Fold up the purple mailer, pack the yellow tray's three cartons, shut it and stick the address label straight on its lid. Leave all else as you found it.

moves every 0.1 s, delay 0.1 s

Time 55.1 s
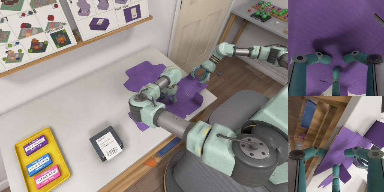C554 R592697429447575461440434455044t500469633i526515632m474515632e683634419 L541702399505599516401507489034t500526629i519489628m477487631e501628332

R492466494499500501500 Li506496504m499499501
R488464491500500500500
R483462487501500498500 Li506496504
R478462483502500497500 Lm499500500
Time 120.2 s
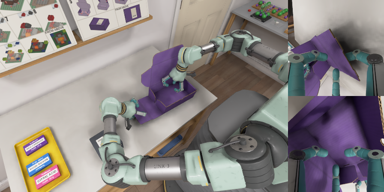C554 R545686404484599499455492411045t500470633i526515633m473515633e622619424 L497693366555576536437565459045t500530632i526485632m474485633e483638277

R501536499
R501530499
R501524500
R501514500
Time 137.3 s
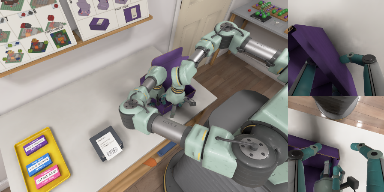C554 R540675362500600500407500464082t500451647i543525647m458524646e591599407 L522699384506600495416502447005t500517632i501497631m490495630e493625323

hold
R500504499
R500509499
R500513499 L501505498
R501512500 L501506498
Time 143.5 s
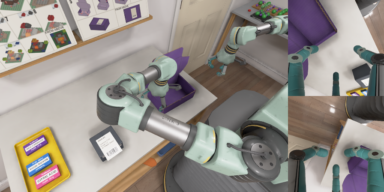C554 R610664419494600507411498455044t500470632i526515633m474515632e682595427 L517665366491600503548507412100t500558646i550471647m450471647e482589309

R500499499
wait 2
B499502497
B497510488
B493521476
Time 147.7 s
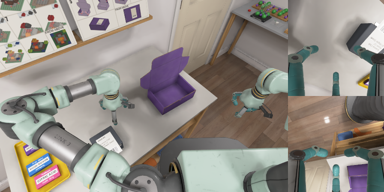C554 R619664352499600509401498515044t500470632i526515633m474515632e682595316 L465668349497600504515505401100t500558646i550471647m450471647e418594298

L425502479500488499500
L426502480500488499500
L426503480499488499500
L426503480499488500500
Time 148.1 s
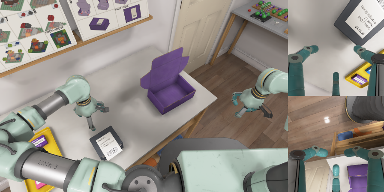C554 R619664352499600509401498515044t500470632i526515633m474515632e682595316 L438669342498600504529504404100t500558646i550471647m450471647e410599276

L426503480499488500500
L426502479499488500500
L426502479499488499500
L426502479500488500500
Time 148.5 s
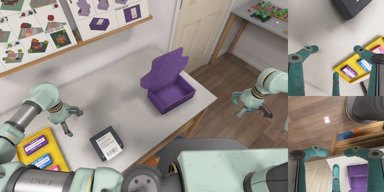C554 R619664352499600509401498515044t500470632i526515633m474515632e682595316 L408671334499600501544502410100t500558646i550471647m450471647e409601262

L426503480500488500500
L427503480500488500500
L428502481499488500500
L432502481499489500500
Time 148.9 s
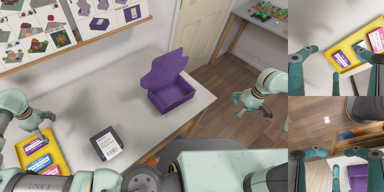C554 R619664352499600509401498515044t500470632i526515633m474515632e682595316 L385672327500600501556501417100t500558646i550471647m450471647e409601261

L452500487500492500500
L476499493500496501500
hold
hold
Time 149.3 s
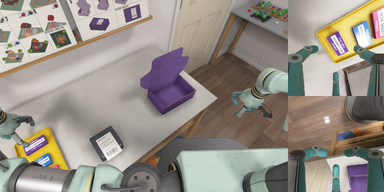C554 R619664352499600509401498515044t500470632i526515633m474515632e682595316 L366673322501600500564500423100t500558646i550471647m450471647e409601268

hold
hold
hold
L501514499t500497500i498501500m502501500
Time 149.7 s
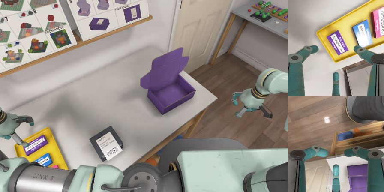C554 R619664352499600509401498515044t500470632i526515633m474515632e682595316 L366673322500600500564500423100t500558646i550471647m450471647e409601268

L502529500t500491500i491505500m509506500
L503540500t500497500i497502500m503502500
L503540501t500491499i490506499m511506499
L502536499500500500500t500503500i503498500m497498500
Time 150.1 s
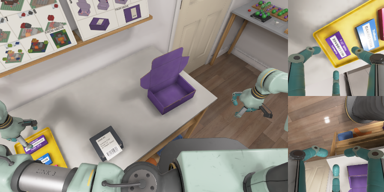C554 R619664352499600509401498515044t500470632i526515633m474515632e682595316 L366683323500600500564500423088t500552646i545474647m455474647e410603270

L502531499
L501526499
L501522499
L501514499
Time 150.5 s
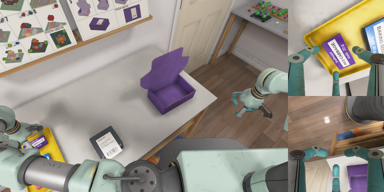C554 R619664352499600509401498515044t500470632i526515633m474515632e682595316 L366695323500600500564500423093t500555646i547472647m453473647e411607275

hold
hold
hold
Li501500500
Lt500495500i497502500m503502500
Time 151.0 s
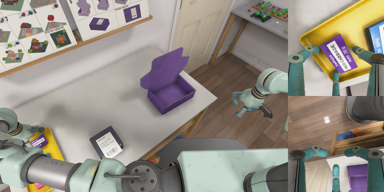C554 R619664352499600509401498515044t500470632i526515633m474515632e682595316 L366698323500600500564500423094t500555646i547472647m453473647e411608277

Lt500488498i490506499m510506499
Lm510506498
Lt500489494i490506495m511506495
Lt500494499i498501500m502501500
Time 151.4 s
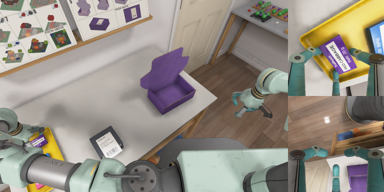C554 R619664352499600509401498515044t500470632i526515633m474515632e682595316 L366698323500600500564500423075t500545645i540476646m461477645e411608277

Lt500490500i494505501m505504501
Lt500486499i489509500m510509500
Lt500484498i487511498m513511498
Lt500483494i487512497m513512497
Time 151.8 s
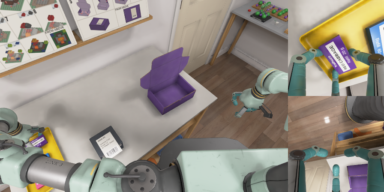C554 R619664352499600509401498515044t500470632i526515633m474515632e682595316 L366698323500600500564500423067t500543645i534477646m466477645e411608277

Lt500482492i491512497m509512497
Lt500483493m507512498
Li493513497m506513497
hold
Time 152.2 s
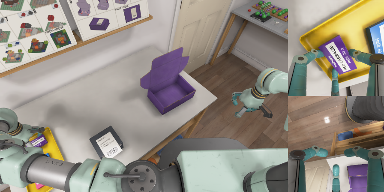C554 R619664352499600509401498515044t500470632i526515633m474515632e682595316 L366698323500600500564500423064t500543643i532478646m468478645e411608277

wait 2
Li495513498m505513498
L502497498
hold
Li495513498m504514498
hold
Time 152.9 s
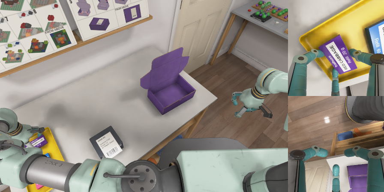C554 R619664352499600509401498515044t500470632i526515633m474515632e682595316 L366698323500600500564500423064t500543643i532479646m468479646e411608277

Lt500483495i496514497
hold
L501495499
L501481499t500482496i497513498m503513498
